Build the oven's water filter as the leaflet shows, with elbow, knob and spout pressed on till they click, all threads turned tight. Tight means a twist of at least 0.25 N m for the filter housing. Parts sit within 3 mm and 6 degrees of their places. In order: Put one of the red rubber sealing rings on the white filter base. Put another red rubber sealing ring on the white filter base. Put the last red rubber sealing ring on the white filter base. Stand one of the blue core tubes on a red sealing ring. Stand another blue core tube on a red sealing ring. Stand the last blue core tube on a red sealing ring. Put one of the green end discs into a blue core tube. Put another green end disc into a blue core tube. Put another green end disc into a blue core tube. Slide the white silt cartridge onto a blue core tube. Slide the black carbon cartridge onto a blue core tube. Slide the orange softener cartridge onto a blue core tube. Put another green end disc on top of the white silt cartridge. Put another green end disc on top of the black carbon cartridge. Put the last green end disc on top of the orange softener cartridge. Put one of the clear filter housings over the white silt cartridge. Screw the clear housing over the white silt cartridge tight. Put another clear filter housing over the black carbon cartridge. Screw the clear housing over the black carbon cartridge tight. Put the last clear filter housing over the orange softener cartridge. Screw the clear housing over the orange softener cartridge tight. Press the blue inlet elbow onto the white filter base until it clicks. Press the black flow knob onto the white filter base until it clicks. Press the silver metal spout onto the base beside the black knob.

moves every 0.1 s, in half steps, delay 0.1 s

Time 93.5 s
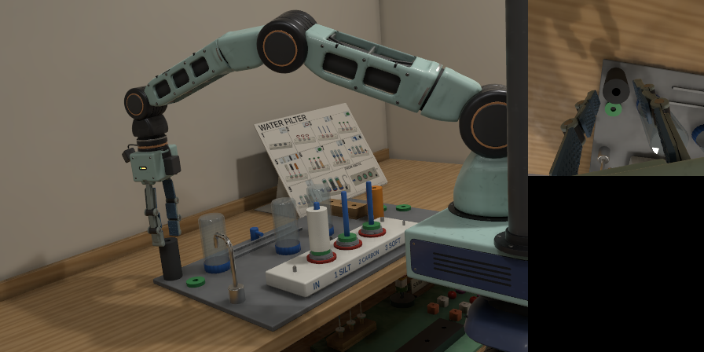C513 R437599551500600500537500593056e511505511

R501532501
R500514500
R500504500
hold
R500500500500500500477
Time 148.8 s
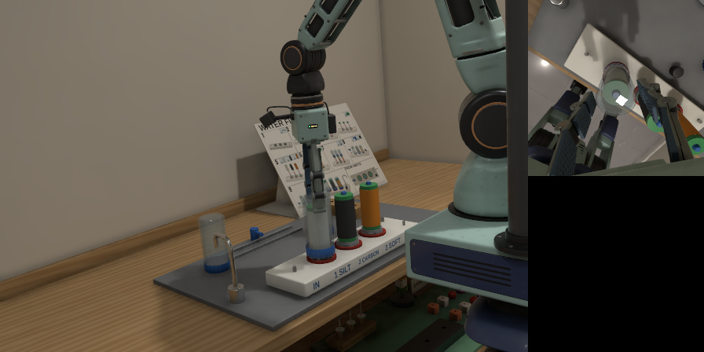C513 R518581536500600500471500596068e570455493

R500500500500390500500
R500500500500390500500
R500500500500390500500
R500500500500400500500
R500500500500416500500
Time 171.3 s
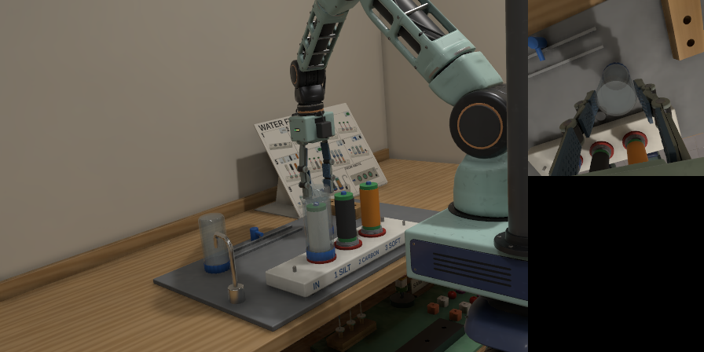C513 R523593598500600499578500562057e547476528

hold
hold
hold
R500476500
R500448497
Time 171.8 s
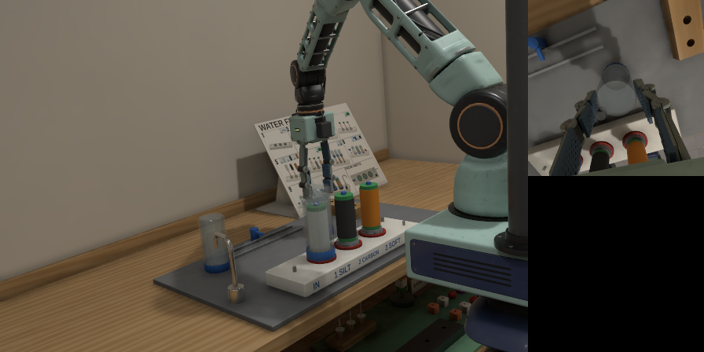C513 R523592598500600499578500562057e547475528

R502416491500494500500
R503396484500486500500
R505390473500474500500
R509400460500460500500
R510420453500444500500
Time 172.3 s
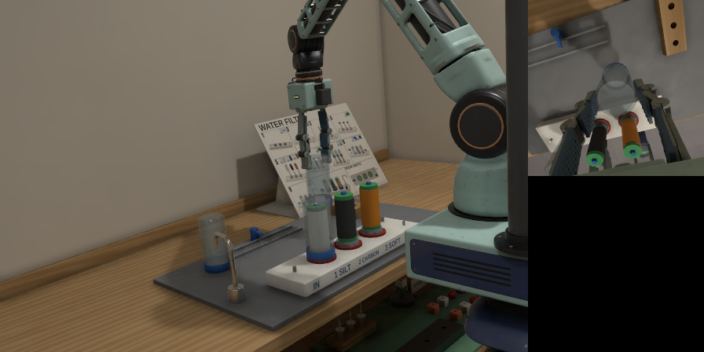C513 R524568594500600500568500573057e557464517

R511436448499432499500
R511454448499426499500
R511466448499420499500
R513476450499418499500
R511482451499414499500
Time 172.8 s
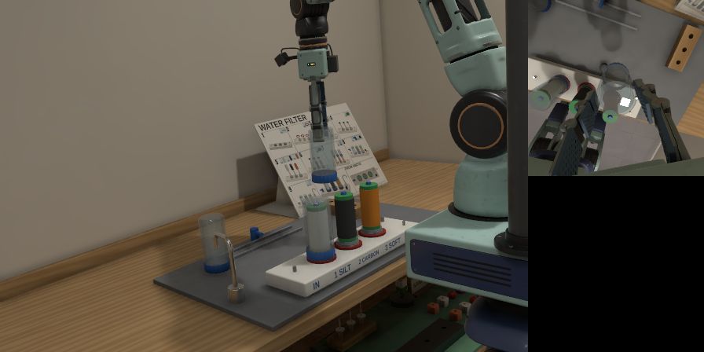C513 R527554580500600500506500600057e569457505

R510486453499416499500
R510488450499412499500
R511488448500416500500
R512488447500416500500
R512486444499418499500
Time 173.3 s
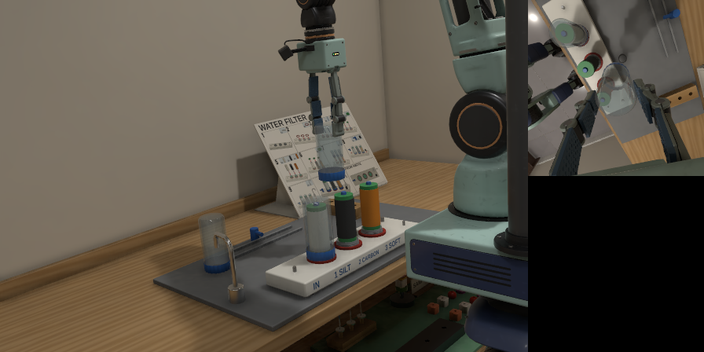C513 R530550566500600501433499574057e579453495

R511490443499420499500
R511500446499434499500
R511510454497452500500
R508518470497470500500
R502522486500486500500
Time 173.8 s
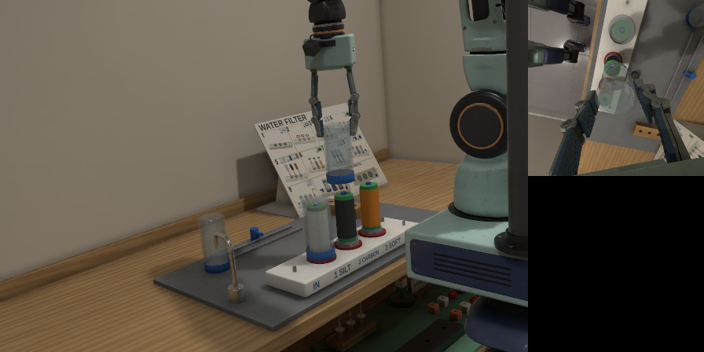C513 R533550552500600500402500522057e586452487

R498516496
hold
hold
hold
R501522499
R501546499
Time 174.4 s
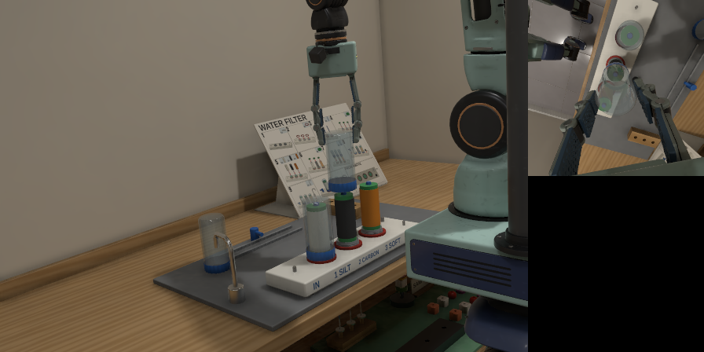C513 R533553551500600501402500519057e586452488

R500564500
R500570500
R500574500
R500572500
R500558500
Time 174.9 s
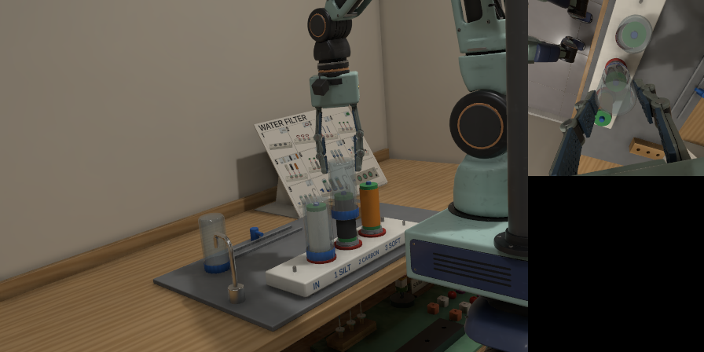C513 R533572551500600500402500519057e579453495

R501542499
R500526500
R500514500
R500508500
R500506500
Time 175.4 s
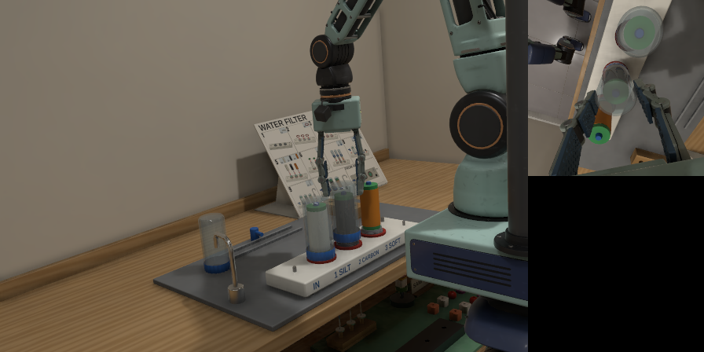C513 R534581551500600500402500519057e575454498

hold
hold
R500504500500524500500
R500502500500552500500
R500502500500580500500
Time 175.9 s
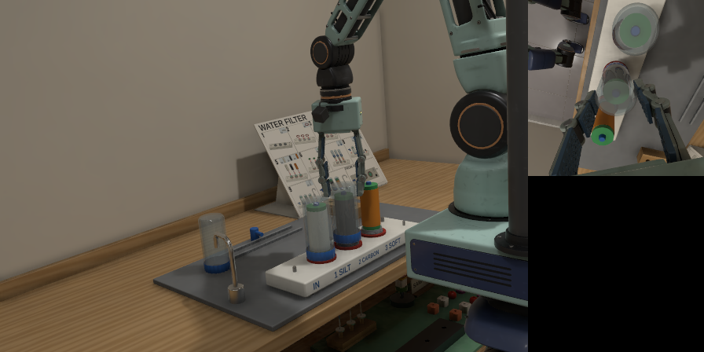C513 R534581551500600500407500537057e575454498

R500502500500600500500
R500502500500610500500
R500502500500612500500
R500502500500610500500
R500502500500612500500
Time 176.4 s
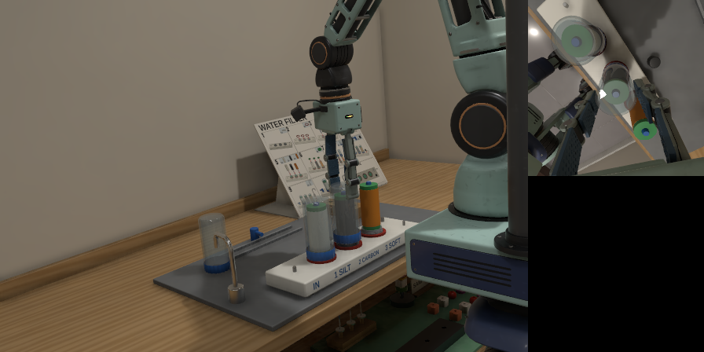C513 R533581551501600500479500598057e574454498

R500502500500612500500
R500502500500612500500e488500495
R500502500500610500500
R500502500501612501500
R500502500501612501500
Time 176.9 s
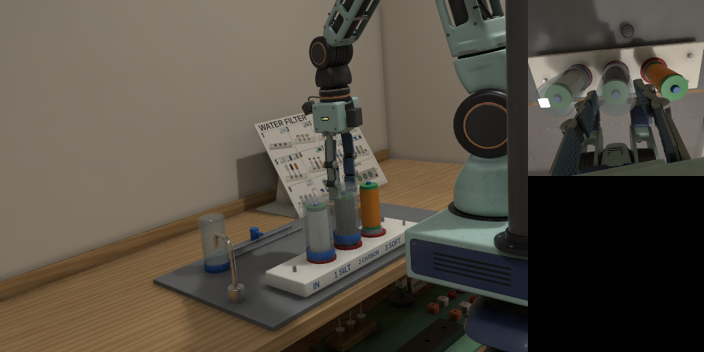C513 R533581551500600500574500567057e572454497

R500502500500612500500
R500502500500612500500
R501502499500608500500
R501502499501608501500
R501502499501612501500
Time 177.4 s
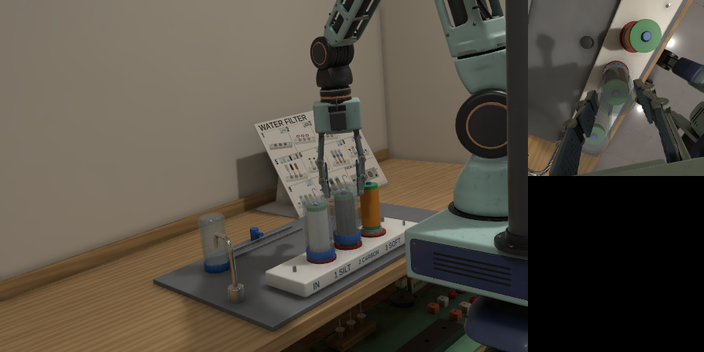C513 R534581551500600500595500470057e572454496

R501502499501610501500
R501502499501610501500
R501502499501610501500
R501502499501606501500
R500502497501596501500
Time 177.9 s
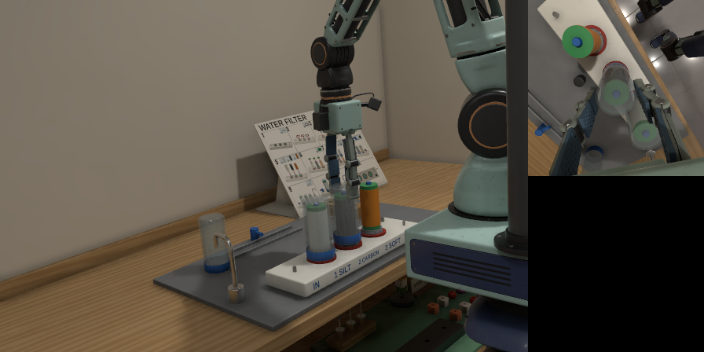C513 R534581551500600500523500403057e571455495

R499502499501586501500
R499502499501564501500
R499502499501542501510
R500502500503520500500
hold
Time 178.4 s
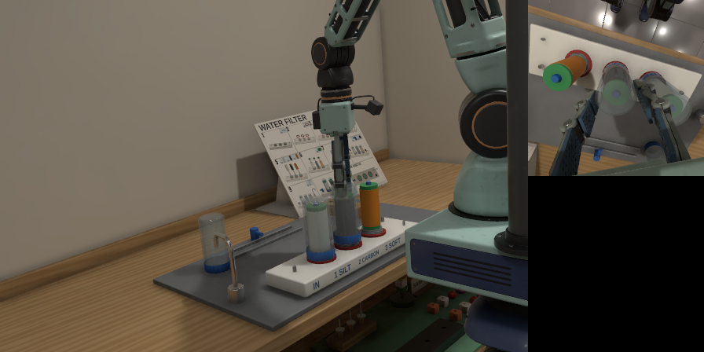C513 R534582551500600500472500404064e570455495

hold
hold
R499500499
hold
hold
hold
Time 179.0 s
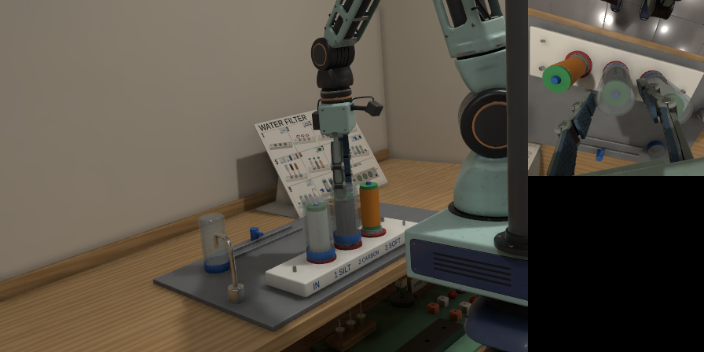C513 R534582551500600501472501404067e570455494

R500500500500474500500
R499500501499446499500
R500500503499420499500
R501500501499400499500
R500500500500394500500
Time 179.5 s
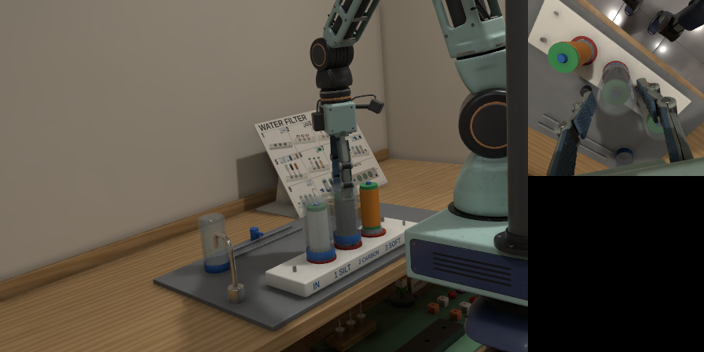C513 R534582551500600500527500404067e570455495

R500500500500390500500
R500500500500388500500
R500500500500390500500
R500500500500392500500
R500500500499392499500
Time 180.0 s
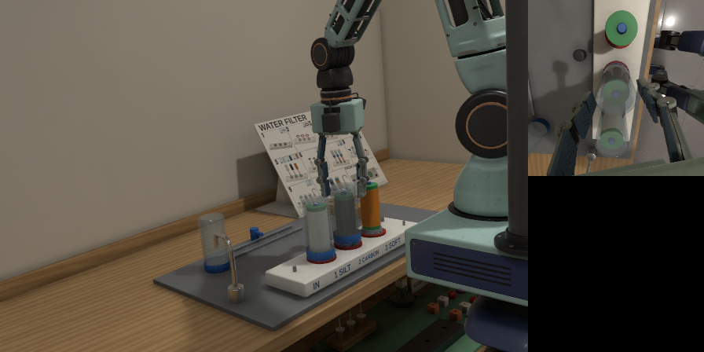C513 R534582551500600500597500474067e572454496

R500500500499388499500
R500500500500388500500
R500500500500388500500
R500500500500390500500
R500500500500392500500
